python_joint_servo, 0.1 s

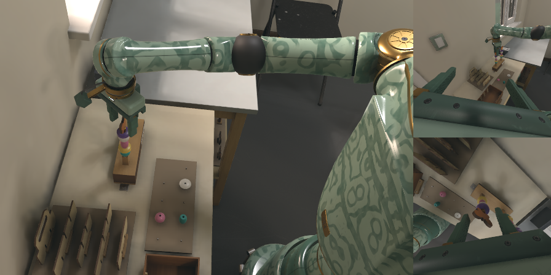R joints 79 14 -54 48 99 -125 -163, 633 -201 223, 0 -1 -100, 78 -63 0, 56. L joints -1 63 48 137 -92 77 -52, 375 286 487, 63 -70 -34, -78 -53 -34, 110. Torso joints 336. Camera 497 376 953, -7 -61 -79, -99 -4 12
right.servo_j([1.383, 0.250, -0.939, 0.830, 1.724, -2.175, -2.844])
right.gripper.move(0.056)
left.servo_j([-0.025, 1.105, 0.829, 2.390, -1.600, 1.343, -0.903])
left.gripper.move(0.110)
torso.move(0.336)

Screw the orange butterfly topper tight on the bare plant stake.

right.servo_j([1.385, 0.249, -0.939, 0.826, 1.725, -2.176, -2.848])
